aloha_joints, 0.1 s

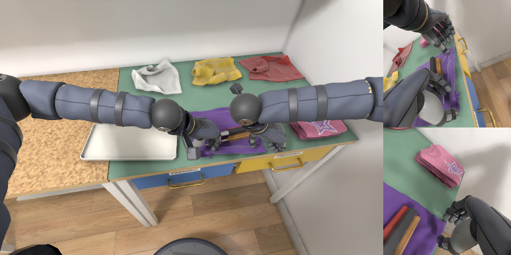R joints 93 30 -112 112 -110 104 -24, 470 -187 844, 0 0 -100, 28 -96 0, 35, tips 15 22 124, 21 72 125, 4 72 125, -12 73 122, -28 75 109. L joints 83 33 -101 118 56 -48 37, 433 -11 843, 0 0 -100, -51 86 0, 35, tips 15 -22 125, 21 -72 125, 4 -72 126, -13 -72 121, -28 -74 109. Torso joints 639. Base. Head 5 52. Camera 125 7 1343, 61 5 -79, 9 -100 0
[1.441, 0.578, -1.763, 2.055, 0.974, -0.837, 0.643, 0.37, 0.015, -0.022, 0.125, 0.021, -0.072, 0.125, 0.004, -0.072, 0.126, -0.013, -0.072, 0.121, -0.028, -0.074, 0.109, 1.629, 0.525, -1.962, 1.949, -1.924, 1.811, -0.411, 0.36, 0.015, 0.022, 0.124, 0.021, 0.072, 0.125, 0.004, 0.072, 0.125, -0.012, 0.073, 0.122, -0.028, 0.075, 0.109, 0.639, 0.000, 0.000, 0.000, 0.086, 0.906]

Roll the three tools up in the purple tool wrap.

[1.404, 0.574, -1.744, 2.083, 0.870, -0.905, 0.790, 0.37, 0.016, -0.022, 0.125, 0.022, -0.072, 0.125, 0.004, -0.072, 0.126, -0.013, -0.073, 0.121, -0.028, -0.074, 0.109, 1.650, 0.514, -2.003, 1.941, -1.914, 1.776, -0.404, 0.44, 0.015, 0.018, 0.124, 0.021, 0.075, 0.125, 0.004, 0.075, 0.125, -0.012, 0.075, 0.122, -0.027, 0.077, 0.109, 0.639, 0.000, 0.000, 0.000, 0.085, 0.906]
